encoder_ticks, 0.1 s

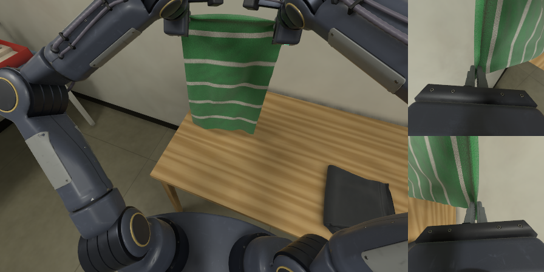R joints -30 12 4 84 -56 50 -43, 565 -104 564, 85 -1 -53, 53 1 85, 5. L joints 25 41 99 84 -100 87 -37, 570 136 563, 85 0 -53, -53 0 -85, 4. Torso joints 577. Base. Head 8 55. Camera 43 15 780, 57 8 -82, 14 -99 0
1704,2180,2096,3004,1406,2619,1560,5,2337,2519,3176,3006,907,3032,1622,4,577,0,0,2048,2139,2673

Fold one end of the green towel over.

1711,2175,2094,3007,1411,2611,1554,4,2324,2520,3166,3002,903,3034,1624,4,577,6,-30,2011,2137,2673
